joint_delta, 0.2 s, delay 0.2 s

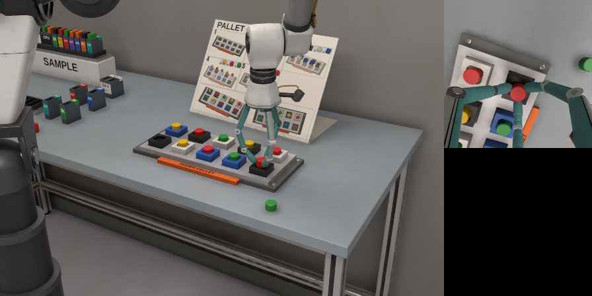R joints -6 114 -51 109 -76 29 48, 238 -536 54, 0 0 -100, -67 74 0, 21, tips 0 -17 199, 15 8 199, -15 9 199. Torso joints 454. Base. Camera -913 -324 675, 89 -9 -45, -11 -99 -2

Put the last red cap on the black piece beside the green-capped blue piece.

R494494505496493499506485t500505499i494497498m507496498 B500500500
